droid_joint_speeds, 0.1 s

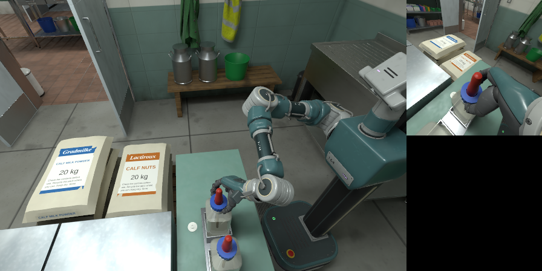R joints 110 5 -101 85 75 -109 159, 585 48 248, 40 8 -91, 21 -98 1, 51, tips 15 14 124, 23 80 126, 6 79 125, -10 42 56, -22 41 51. Torso joints 596. Camera 699 354 890, -14 -69 -71, -97 22 -2

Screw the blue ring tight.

[-0.09, -0.27, 0.01, -0.52, 0.19, -0.34, 0.37, 0.63, 0.000, 0.000, 0.000, 0.000, 0.000, 0.000, 0.000, 0.000, 0.000, 0.000, 0.000, 0.000, 0.000, 0.000, 0.000, 0.004]
